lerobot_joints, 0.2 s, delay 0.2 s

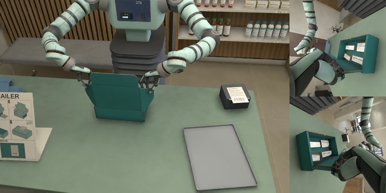R joints 57 45 -38 81 127 -88 -64, 544 -135 189, 38 22 -90, -43 90 4, 0, tips 11 30 103, 18 39 103, 4 48 102. L joints 59 48 -42 80 130 -84 -67, 545 142 190, 38 -22 -90, 43 90 -4, 3, tips 11 -29 103, 17 -38 103, 4 -51 103. Torso joints 321. Base. Camera 1439 299 967, -73 -14 -67, -15 99 -4
{"right_j1.pos": 57.1, "right_j2.pos": 45.2, "right_j3.pos": -37.7, "right_j4.pos": 80.6, "right_j5.pos": 127.0, "right_j6.pos": -87.7, "right_j7.pos": -63.9, "right_grip.pos": 0, "right_thumb_x.pos": 11.3, "right_thumb_y.pos": 30.5, "right_thumb_z.pos": 102.5, "right_index_x.pos": 17.5, "right_index_y.pos": 38.6, "right_index_z.pos": 103.0, "right_middle_x.pos": 3.7, "right_middle_y.pos": 47.8, "right_middle_z.pos": 101.8, "left_j1.pos": 58.8, "left_j2.pos": 48.1, "left_j3.pos": -41.8, "left_j4.pos": 80.5, "left_j5.pos": 130.0, "left_j6.pos": -84.4, "left_j7.pos": -66.9, "left_grip.pos": 4, "left_thumb_x.pos": 11.4, "left_thumb_y.pos": -28.6, "left_thumb_z.pos": 102.9, "left_index_x.pos": 16.5, "left_index_y.pos": -37.8, "left_index_z.pos": 102.8, "left_middle_x.pos": 3.9, "left_middle_y.pos": -51.1, "left_middle_z.pos": 102.6, "t1.pos": 320.7, "forward.pos": 0.0, "left.pos": 0.0, "turn_left.pos": 0.0}

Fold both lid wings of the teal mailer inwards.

{"right_j1.pos": 53.6, "right_j2.pos": 49.0, "right_j3.pos": -42.5, "right_j4.pos": 103.3, "right_j5.pos": 95.2, "right_j6.pos": -70.7, "right_j7.pos": -24.6, "right_grip.pos": 0, "right_thumb_x.pos": 16.9, "right_thumb_y.pos": 56.8, "right_thumb_z.pos": 89.8, "right_index_x.pos": 15.2, "right_index_y.pos": 18.8, "right_index_z.pos": 92.6, "right_middle_x.pos": 3.7, "right_middle_y.pos": 42.8, "right_middle_z.pos": 100.6, "left_j1.pos": 57.4, "left_j2.pos": 53.8, "left_j3.pos": -48.9, "left_j4.pos": 103.6, "left_j5.pos": 97.8, "left_j6.pos": -64.2, "left_j7.pos": -26.5, "left_grip.pos": 0, "left_thumb_x.pos": 16.7, "left_thumb_y.pos": -56.9, "left_thumb_z.pos": 89.8, "left_index_x.pos": 15.5, "left_index_y.pos": -20.1, "left_index_z.pos": 94.2, "left_middle_x.pos": 3.9, "left_middle_y.pos": -45.1, "left_middle_z.pos": 101.4, "t1.pos": 320.5, "forward.pos": -0.1, "left.pos": -0.1, "turn_left.pos": 0.0}
